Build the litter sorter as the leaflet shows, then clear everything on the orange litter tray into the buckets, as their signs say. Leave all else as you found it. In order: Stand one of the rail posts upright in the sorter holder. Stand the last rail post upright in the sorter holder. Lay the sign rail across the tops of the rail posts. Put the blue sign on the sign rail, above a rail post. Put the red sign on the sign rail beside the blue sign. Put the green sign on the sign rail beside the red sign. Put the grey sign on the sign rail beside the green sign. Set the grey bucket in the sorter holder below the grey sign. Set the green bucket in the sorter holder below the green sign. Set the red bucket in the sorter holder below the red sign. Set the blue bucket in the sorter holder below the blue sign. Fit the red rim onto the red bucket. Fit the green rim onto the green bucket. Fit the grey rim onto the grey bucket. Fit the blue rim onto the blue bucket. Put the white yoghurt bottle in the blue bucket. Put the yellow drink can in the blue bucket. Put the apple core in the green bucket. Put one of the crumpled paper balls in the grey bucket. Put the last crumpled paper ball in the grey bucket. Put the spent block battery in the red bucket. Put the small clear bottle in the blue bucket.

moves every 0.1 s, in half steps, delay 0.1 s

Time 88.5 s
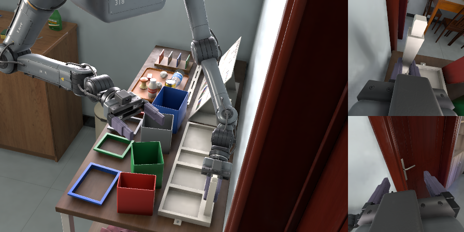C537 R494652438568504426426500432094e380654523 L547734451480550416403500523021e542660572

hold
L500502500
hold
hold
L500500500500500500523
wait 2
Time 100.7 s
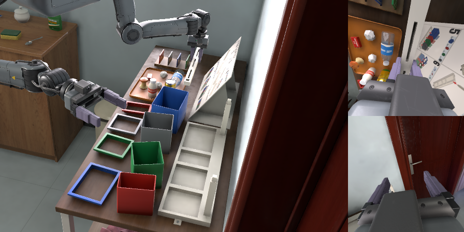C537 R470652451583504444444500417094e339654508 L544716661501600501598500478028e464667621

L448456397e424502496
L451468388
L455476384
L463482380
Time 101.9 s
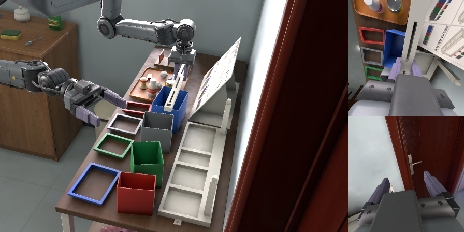C537 R470652451583504444444500417094e339655509 L523702584500600501598500478028e448666628

L503502372
L512502373
L519500373
L530496376
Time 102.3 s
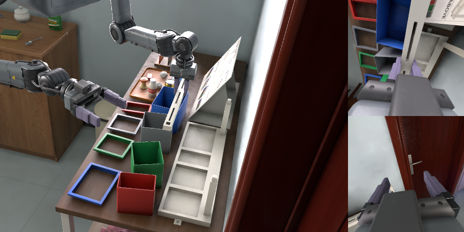C537 R470652451583504444444500417094e339655509 L523703557500600500598500478028e462668618

L542494382
L559490389500500500500
L573486397
L587484407
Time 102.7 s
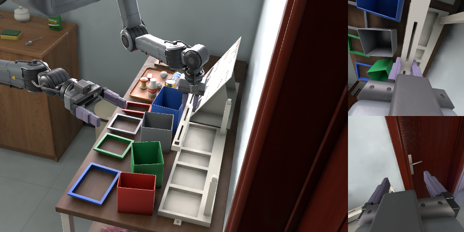C537 R469652451583504444444500417094e339655509 L532702531499600501598501478028e475664598

L596484418
L592486429
L581492438
L558500454
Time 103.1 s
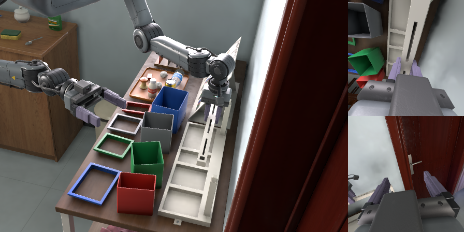C537 R470652451583504444444500417094e339655509 L551699513499600501598501478028e489653576

L537506469
L520512486
L506512495
L500508500
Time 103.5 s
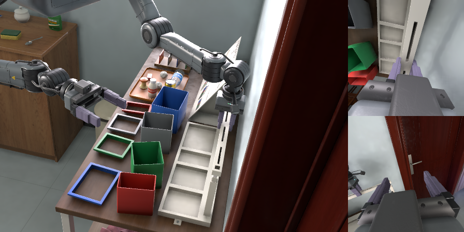C537 R470652451583504444444500417094e339655508 L560700506499600501598501478028e496643567

L500504500
hold
hold
hold
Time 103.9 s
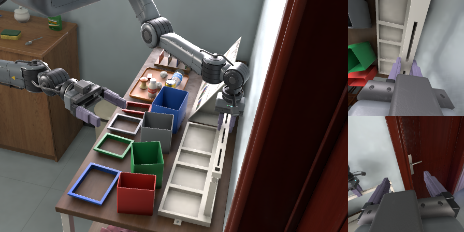C537 R470652451583504444444500417094e339655508 L560702506500600500598500478028e495643567

L501502502
L500506503499500498500
L500508503
L498508501
L500512500
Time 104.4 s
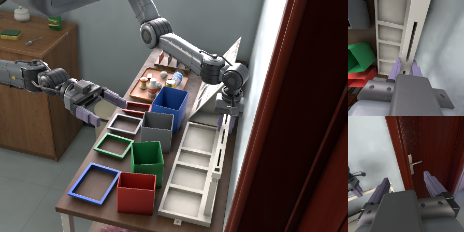C537 R470652451583504444444500417094e339655508 L560703506500600500598500478028e495644568

L500516500
L500518500
L500520500
L498520501
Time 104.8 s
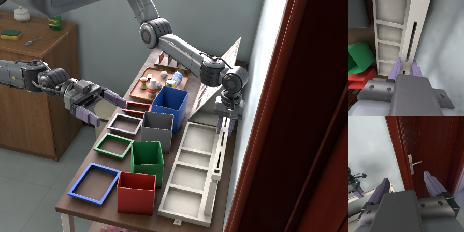C537 R470652451583504444444500417094e339654508 L560707506500600499598500478027e494644567

L498518501
L495520504
hold
L494520505
hold
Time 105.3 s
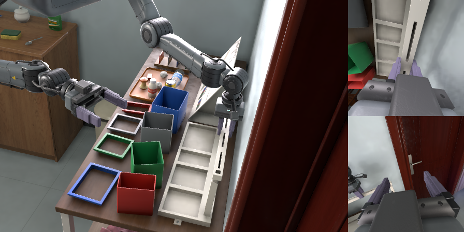C537 R470652451583504444444500417094e339654508 L561707505500600499598500478028e495643567

hold
L494510505
L494500505
L497486503
L500474500
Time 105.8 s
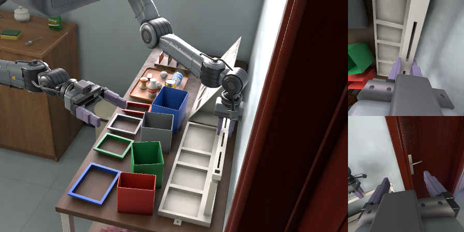C537 R470652451583504444444500417094e339655508 L560707506500600499598500478028e495644567

L502474499
L500484500501500502500
L500492500
L500494500
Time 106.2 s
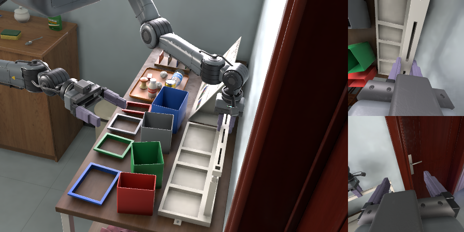C537 R470652451583504444444500417094e339655508 L560702506500600500598500478028e495644568

hold
hold
hold
L500502500
L498504501
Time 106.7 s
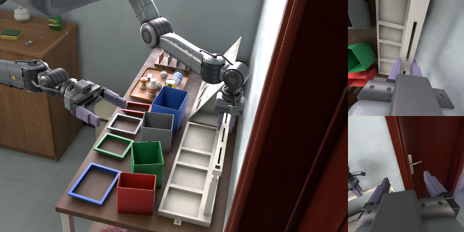C537 R470652451583504444444500417094e339655508 L560702506500600500598500478028e495644568

L498506501
L500508500
L500512500
L500516500
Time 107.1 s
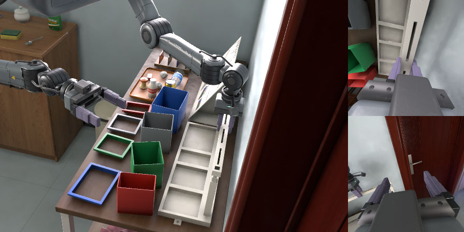C537 R470652451583504444444500417094e339655508 L560703506500600500598500478028e495644568

L500518500
L500518500
L500518500
L500514500
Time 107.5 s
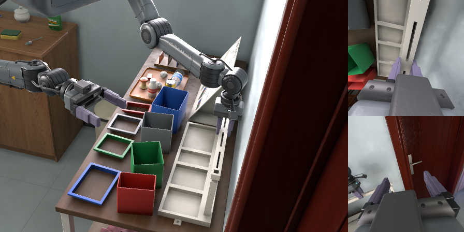C537 R470652451583504444444500417094e339655508 L560707506500600500598500478028e495644567

L499508498
hold
hold
hold
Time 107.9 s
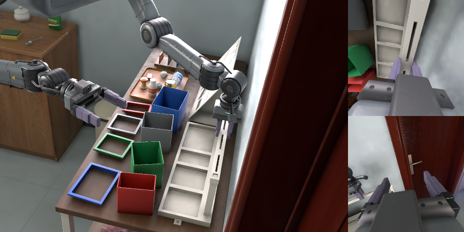C537 R470652451583504444444500417094e339654508 L560709506500600501597500478028e495643567

L500502500498500501522
hold
hold
hold
hold
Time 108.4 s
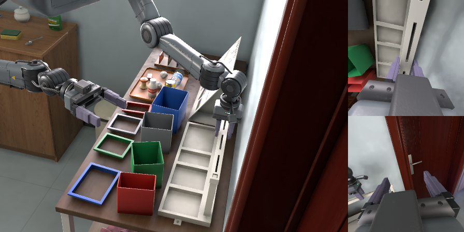C537 R470652451583504444444500417094e339654508 L560709506500600501597501478041e495643566

hold
L502492499
L500480500
L501464502
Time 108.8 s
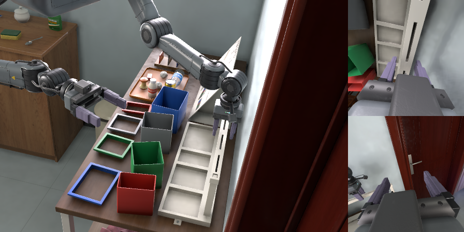C537 R470652451583504444444500417094e339655508 L560708506500600501597501478050e495643567

L499452506
L496452524
L489466553
L485484585
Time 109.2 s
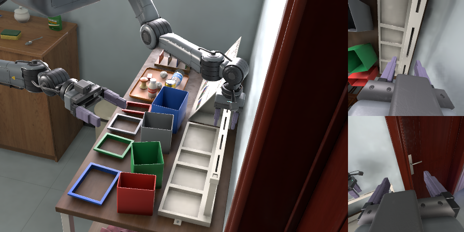C537 R470652451583504444444500417094e339654508 L559698510500600500597500478050e495646570

L480498610
L477506623e456556591
L476512627501502502500e449550589
L477516629
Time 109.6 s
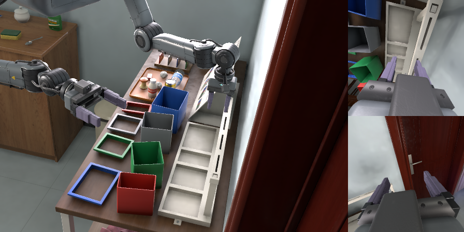C537 R470652451583504444444500417094e339654508 L555698534500600500597500477050e488658588

L478518627
L478520627
L478522627
L479522624500500500478
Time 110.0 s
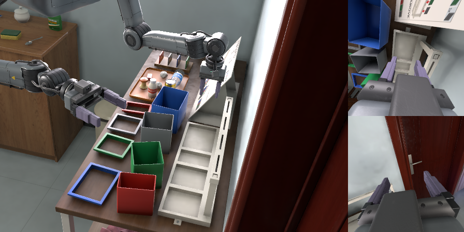C537 R470652451583504444444500417094e339655508 L550702562500600500597500477050e476665605

L480522623
L480524623
L481524625501502502500
L481526625
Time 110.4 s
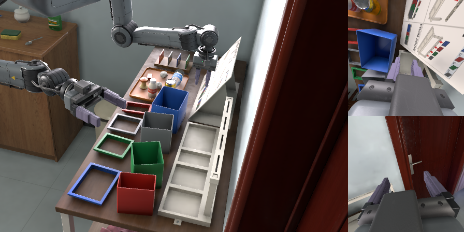C537 R470652451583504444444500417094e339655508 L545707590500600500597500476028e462668615

L483528623
L483528623502500499500
L484526622
L483526623
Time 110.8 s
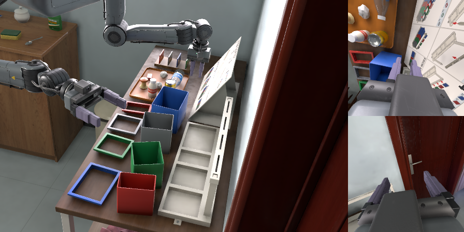C537 R470652451583504444444500417094e339655508 L541712617500600500597500476028e453668616

L484526625500502500500
L486524624
L484522622
L483522623
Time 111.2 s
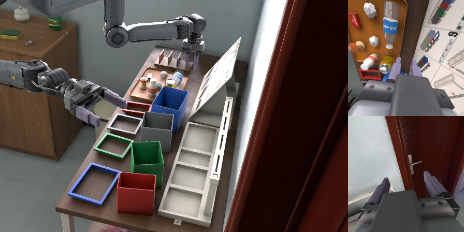C537 R470652451583504444444500417094e339655508 L537718645500600499597500475028e453668613

L483522623
L484522625
L486522624
L484522625
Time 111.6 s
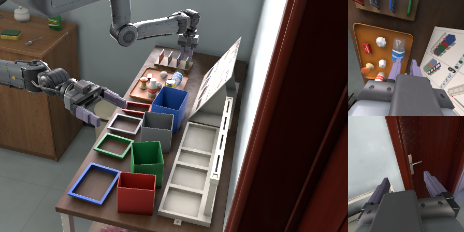C537 R470652451583504444444500417094e339655508 L533723673500600500597500475028e460668617

L484522625
L485522619
L487522607
L491520586502502499500
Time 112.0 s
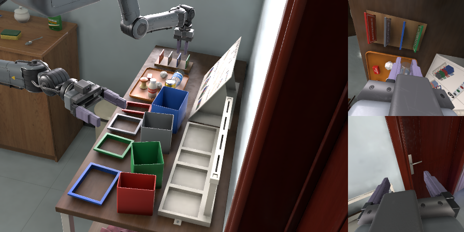C537 R470652451583504444444500417094e339655508 L529727697500600500597500475028e470665629

L495516559
L497516531
L500514513
L500510503
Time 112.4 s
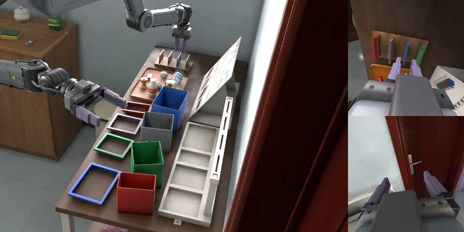C537 R470652451583504444444500417094e339655508 L528732711500600500597500474028e475661638

L500506500
hold
hold
hold
L501508502
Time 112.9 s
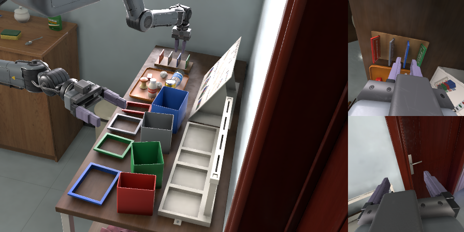C537 R470652451583504444444500417094e339655508 L527733711500600500597500474028e475661639

L501520502
L500536500
L498550501
L498556501
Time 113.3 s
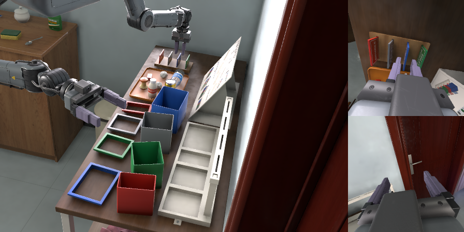C537 R470652451583504444444500417094e339655508 L528737711500600500597500474028e476660640

L500550500500500500500
L500536500
L500524500
L500512500
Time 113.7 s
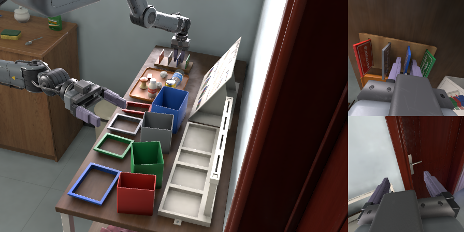C537 R470652451583504444444500417094e339655508 L527748711500600500597500474028e479658643

hold
hold
L500500500500500500472
hold
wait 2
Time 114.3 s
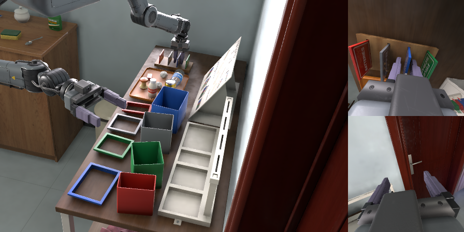C537 R470652451583504444444500417094e339655508 L527750711500600500597500474028e480657644

hold
hold
hold
hold
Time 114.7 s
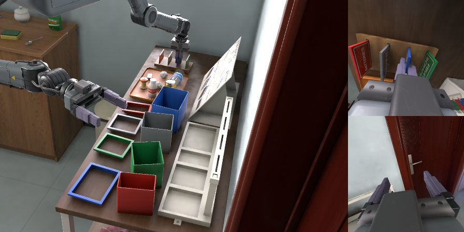C537 R470652451583504444444500417094e339655508 L527750711500600500597500474009e480657644

L500492500
L500480500
L500474500
L500472500
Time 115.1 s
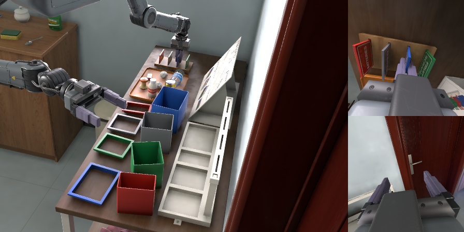C537 R470652451583504444444500417094e339655508 L527747711500600500597500474008e479658643

L500478500
L500490500
L500498500
hold
hold
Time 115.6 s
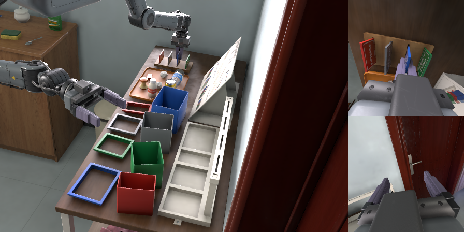C537 R470652451583504444444500417094e339655508 L527743711500600500597500474008e478659641

L502488496
L503472487
L506456466499500498500
L511446441499500496500
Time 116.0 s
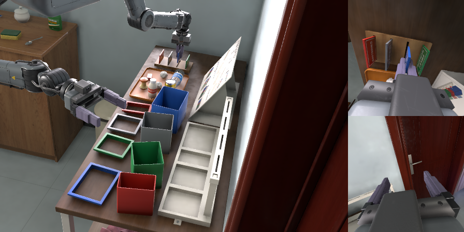C537 R470652451583504444444500417094e339655508 L528739709500600500597500474008e477660639

L515444415501498494500
L520446395499498493500
L520450387499500493500
L522454386499500493500
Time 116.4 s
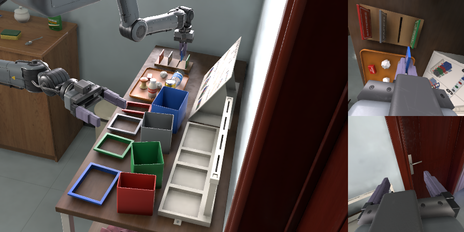C537 R470652451583504444444500417094e339655509 L532726690506600501597495475008e470666624

L522458383499498493500
L521460381498498491500
L519462382
L518464381498500494500e454500463
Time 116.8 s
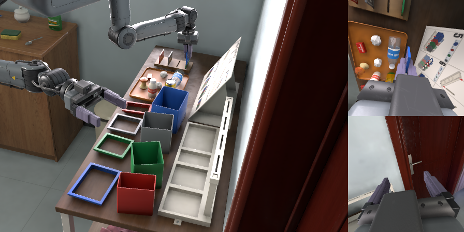C537 R470652451583504444444500417094e339655509 L536717664511599500596489476008e460668610

L518464381499500493500e451498473
L517468379499500493500
L514472379
L513474378499498498500
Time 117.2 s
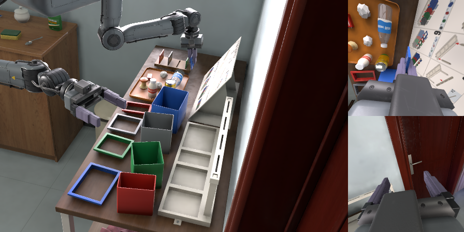C537 R470652451583504444444500417094e339655508 L540709638516599501596485476008e449668606

L511476379
L510480377
L514484376499502498500
L521484378499500496500
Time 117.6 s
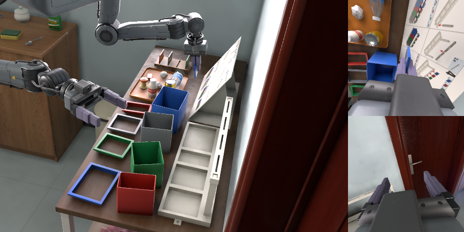C537 R470652451583504444444500417094e339655508 L542704610516599501596484477008e445668616

L530482379498500494500
L538480380498500491500
L545480382498498488500
L550480385500498487500
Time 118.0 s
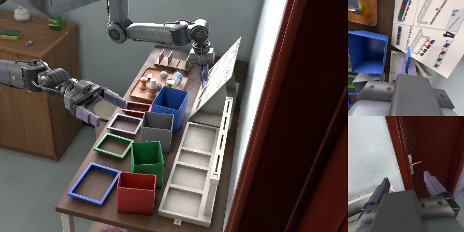C537 R470652451583504444444500417094e339655508 L549700584522598500595479477008e456667622

L557480387500500484500
L559482389500500484500
L553486398500498487500
L548490411500498487500
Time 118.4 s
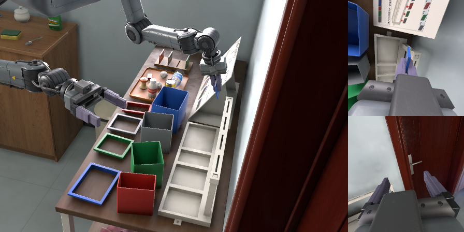C537 R470652451583504444444500417094e339655509 L561696559532595501593469478008e476665619

L536498437500500490500
L524506460499500493500
L512510480
L505512496
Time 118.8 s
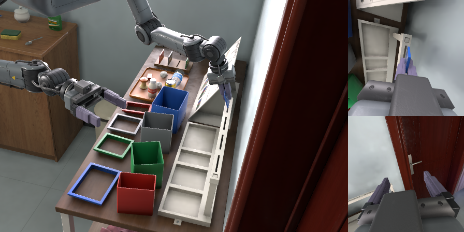C537 R470652451583504444444500417094e339655508 L567696547538593501591463479008e487662612

L501508502
L501506502
hold
L500500500
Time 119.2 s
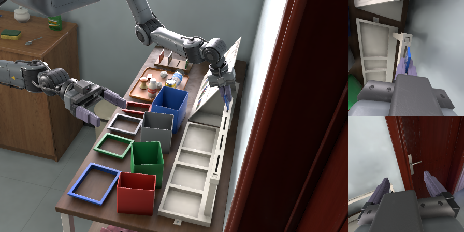C537 R470652451583504444444500417094e339654508 L568698547538593501591463479008e487662611

hold
hold
L500504500
L498510501
L498512501
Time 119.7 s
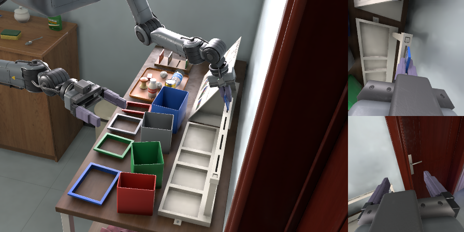C537 R470652451583504444444500417094e339654508 L568698546538592501590463479008e487662611

L500510500501500502500
L500506500503500510500
L502502499504500520500
L505500496506500529500
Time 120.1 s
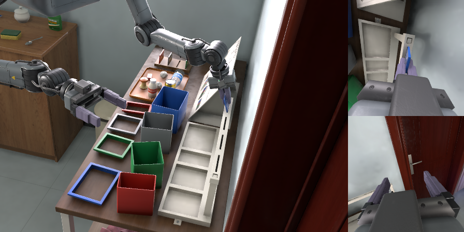C537 R470652451583504444444500417094e339654508 L567700547533594503592468478008e487662609

L506500495510500534500
L508500494509500536500
L506500492505500535500
L502504496494500524500
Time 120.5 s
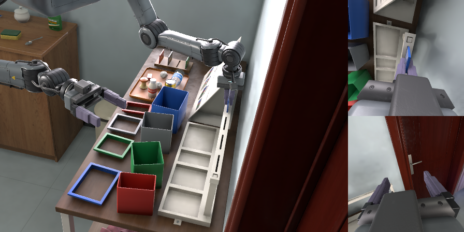C537 R470652451583504444444500417094e339654508 L569700546507599508597495477008e492658596

L501512502483500511500
L498520507487500503500
L501518504
L503510503
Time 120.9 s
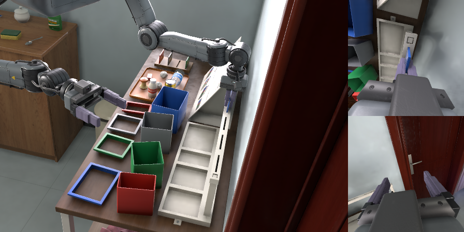C537 R470652451583504444444500417094e339655508 L569703546499600500597501477008e492657590

hold
hold
hold
L500502500500500500517
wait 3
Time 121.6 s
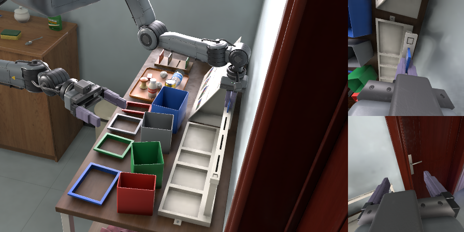C537 R470652451583504444444500417094e339654508 L569704546500600500597500477008e492657590

hold
hold
hold
hold
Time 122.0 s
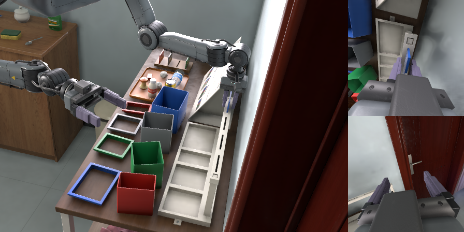C537 R470652451583504444444500417094e339654508 L569704546500600500597500477025e492657591

L500492500
L500480500
L501458502
L501434502
